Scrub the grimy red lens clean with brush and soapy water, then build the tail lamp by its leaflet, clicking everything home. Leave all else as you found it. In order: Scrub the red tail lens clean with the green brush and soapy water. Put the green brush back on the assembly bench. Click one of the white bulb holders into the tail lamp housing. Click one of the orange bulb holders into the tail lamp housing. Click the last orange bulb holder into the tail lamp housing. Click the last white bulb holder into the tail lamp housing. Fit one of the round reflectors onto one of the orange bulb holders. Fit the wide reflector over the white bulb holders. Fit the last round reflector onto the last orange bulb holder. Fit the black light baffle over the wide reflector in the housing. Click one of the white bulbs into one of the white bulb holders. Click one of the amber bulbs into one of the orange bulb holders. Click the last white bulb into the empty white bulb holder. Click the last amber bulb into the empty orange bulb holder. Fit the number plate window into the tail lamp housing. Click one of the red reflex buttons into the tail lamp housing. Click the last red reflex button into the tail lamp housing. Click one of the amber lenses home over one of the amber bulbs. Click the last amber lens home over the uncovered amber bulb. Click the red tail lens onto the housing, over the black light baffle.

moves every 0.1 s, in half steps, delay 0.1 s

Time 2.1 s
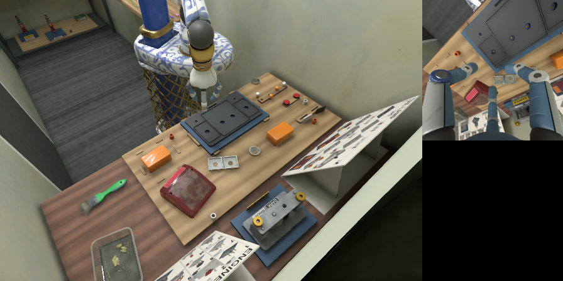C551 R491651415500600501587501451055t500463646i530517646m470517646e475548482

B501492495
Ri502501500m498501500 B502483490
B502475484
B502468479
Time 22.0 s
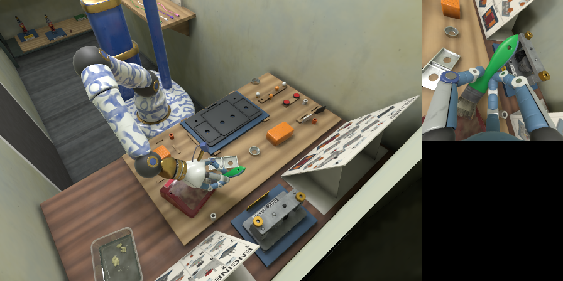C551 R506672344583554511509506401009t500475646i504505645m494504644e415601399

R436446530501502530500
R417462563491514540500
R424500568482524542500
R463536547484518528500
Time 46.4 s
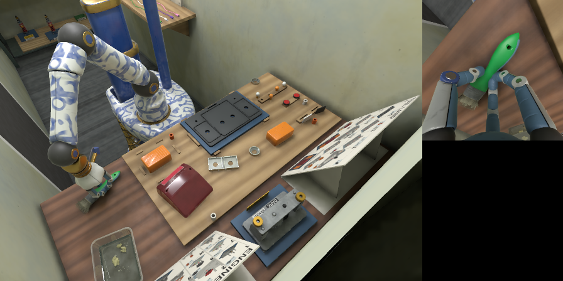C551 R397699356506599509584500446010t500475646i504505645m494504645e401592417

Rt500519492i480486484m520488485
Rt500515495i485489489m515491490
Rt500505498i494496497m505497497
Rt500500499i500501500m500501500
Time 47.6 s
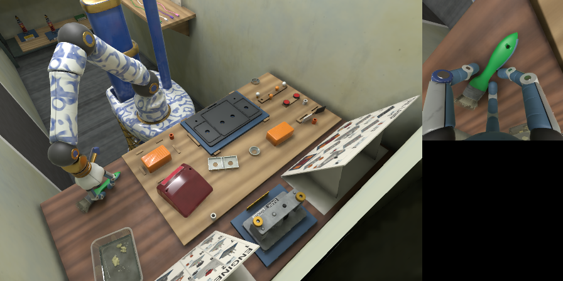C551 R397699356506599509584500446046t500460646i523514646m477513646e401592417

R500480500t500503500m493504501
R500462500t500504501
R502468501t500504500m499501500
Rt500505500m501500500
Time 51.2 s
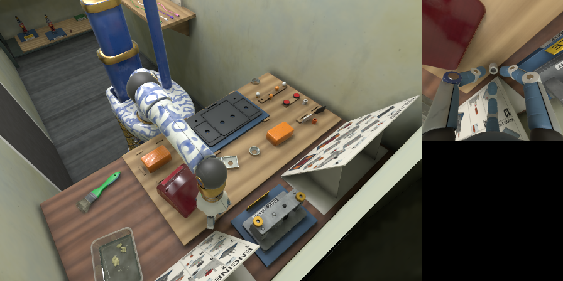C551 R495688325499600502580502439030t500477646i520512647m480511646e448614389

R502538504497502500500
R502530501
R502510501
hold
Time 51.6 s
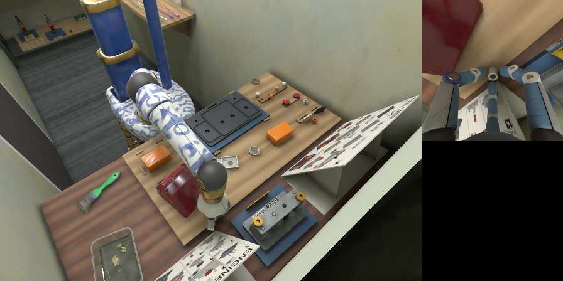C551 R496693326498600500579501439030t500477646i520512647m480511646e448614389

hold
Rt500503500i497498500m502499500
Rt500505500i496497500m504498500
Ri496497500
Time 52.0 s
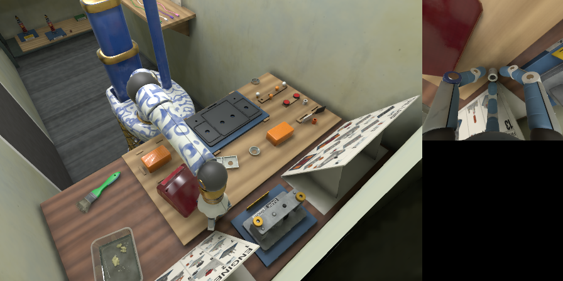C551 R496693326499600500579501439026t500480647i518510647m481511646e448614389

Rt500505500i495497500m504498500
Rt500505500i495497500m504498500
Rt500505500i495497500m504498500
Rt500501500i499500500m504498500
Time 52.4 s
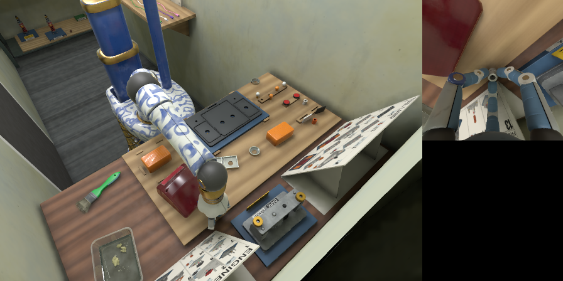C551 R496693326499600500579501439017t500484647i514508647m485509647e448614389

Rt500501499i497498498m501499499
Rt500505498i493496496m505497497
Rt500508496i490494494m508495495
R500496500t500506497i492495496m507497496
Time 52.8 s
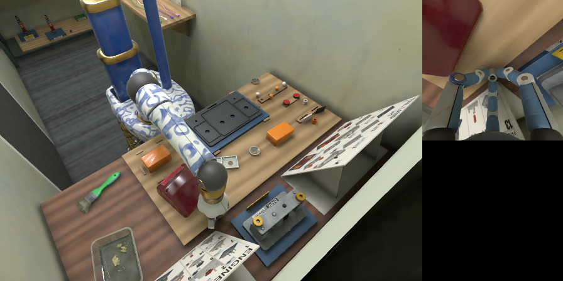C551 R496693326499600500579501439014t500485647i513508646m486508646e448614389

R499478502i493495497m506497497
R495454506t500505498
R487434525
R476428547
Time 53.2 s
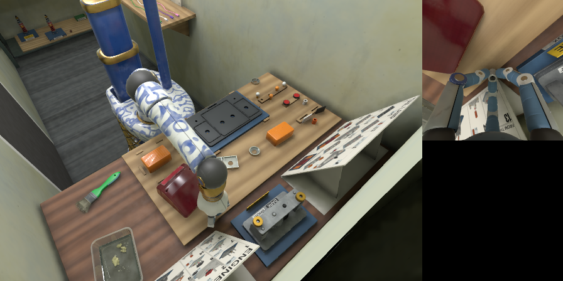C551 R495685328499600500579501439014t500485646i512507647m486507646e447610392

R465438569e456430554
R459456581t500507497i492494495m508496496
R454472590i491494495m509496496
R454482595t500508497
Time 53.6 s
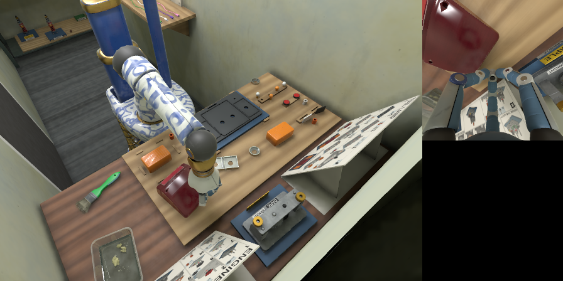C551 R487676341499600499579501439014t500486646i512507647m487507646e438594406

R451492595m509495496
R451498595
R452500596i491493495
R454500595
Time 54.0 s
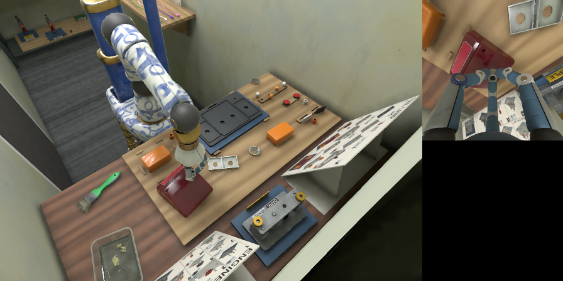C551 R477674361499600499579500439013t500486647i512507647m487507646e432583426

R454504595
R454508595
R454518590503500500500
R457526583
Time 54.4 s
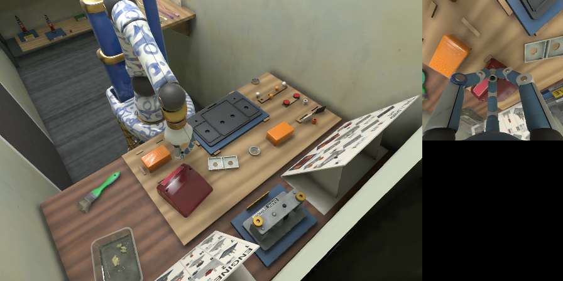C551 R467675381499600499579500438013t500486647i512507647m487507646e432578448

R469532559
R483534534
R492522514t500507497i493494496m508497497
Rt500505497i494495497m506498497
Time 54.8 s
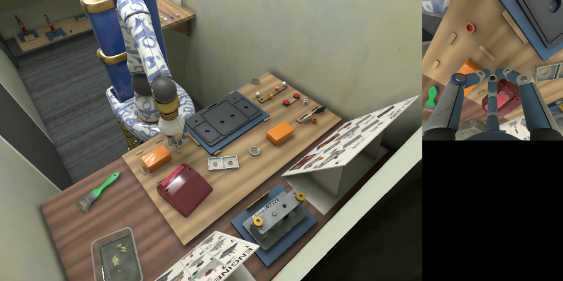C551 R461682392499600500579501438013t500486647i512507647m487507646e433577455

R500500500
Rm506497497
hold
B500505500
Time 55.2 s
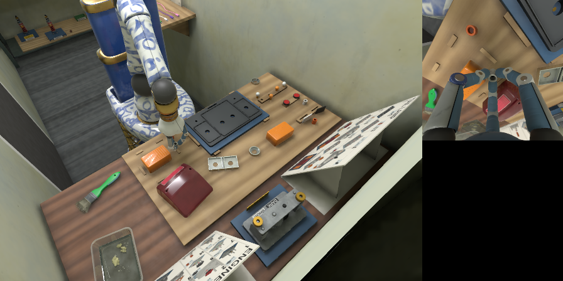C551 R461682392499600501579501438014t500486646i513507647m487508646e433577455

B500513500
B500523500
B500532500
B501539500
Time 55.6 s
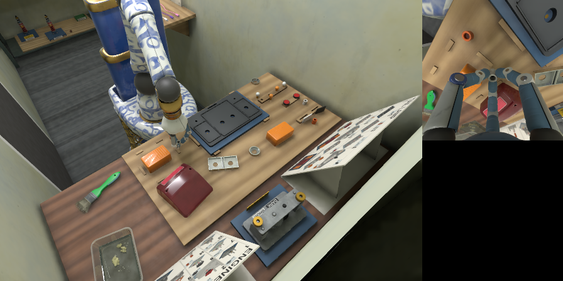C551 R466682396499600501579501438014t500486646i513507647m487508646e440577460

B501545501
B501549501
B500551501
B501552500
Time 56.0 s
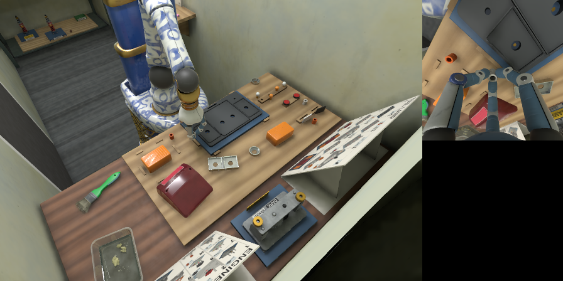C551 R482682408499600501579501439014t500486646i513507647m487508646e456577473

B501550500
B501547500
B500542501
B500535501
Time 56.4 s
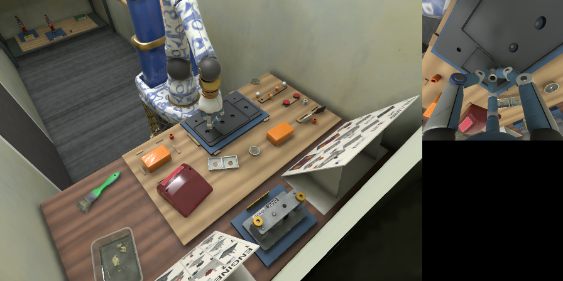C551 R499682421499600501579501439014t500486646i513507647m487508646e472577485

B500527500
B500518500
B500509500
hold
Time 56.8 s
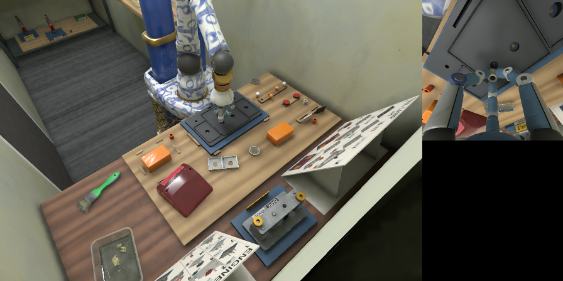C551 R507682427499600500579501439014t500486646i513507647m487508646e479577490

hold
Ri493496496m505496497
hold
hold
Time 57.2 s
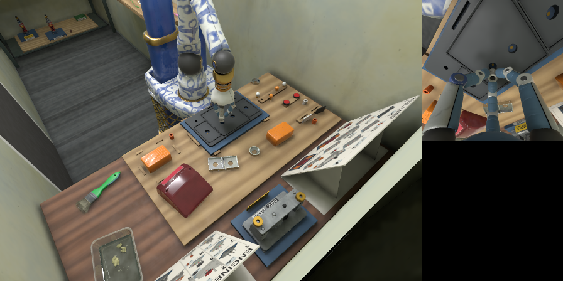C551 R507682427499600501579501439014t500486646i512507647m486507646e479577490

R499512502501498498500
R500522503501498496500
R500518503
hold
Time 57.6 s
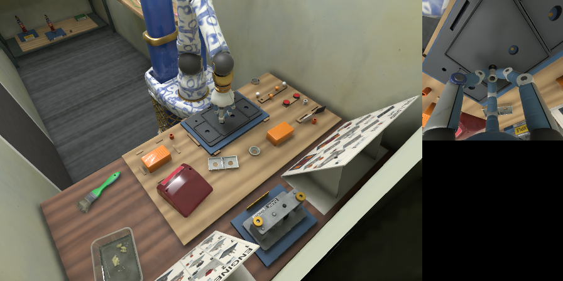C551 R507685427501600501579500439014t500485646i512508646m486507646e478577488

hold
Ri495495497m507498497
R500500500
R502504501502500501500
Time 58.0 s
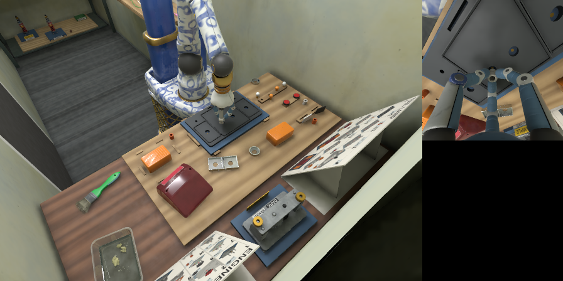C551 R507686427501600501579500439014t500486646i512507646m486508646e478577488

R500510503502500504500
R500512500
R500510497
R500512497
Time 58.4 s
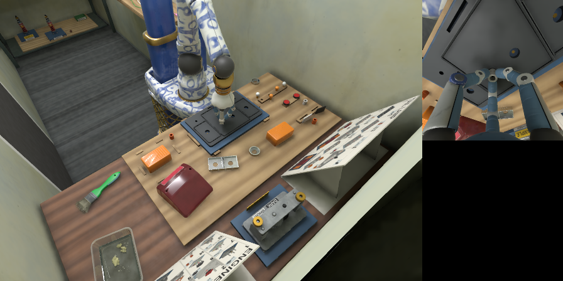C551 R507688428499600502579502439014t500486646i513507647m486508646e478577485

R500512500
hold
R500506500t500507497i492494496m507496497
Rm508495497
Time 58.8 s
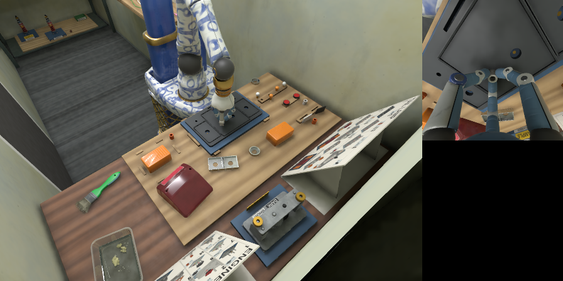C551 R507689428499600502579501439013t500486646i513507646m487508646e478578484

Rt500508497i491493495m508495496
Rt500506498i493495497m506496498
Rt500502499i498498499m502499499
Rt500499500i500501500m500501500
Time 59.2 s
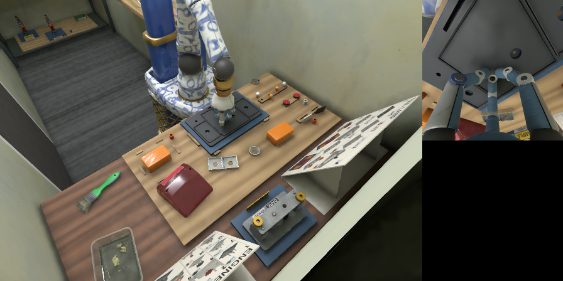C551 R507689427499600502580501439014t500485646i513507646m487507646e478578484

Rt500499500i501501500m499501500
Rt500498500i502501500m498501500
Rt500498500i502501500m498501500
Rt500496500i503502500m497502500
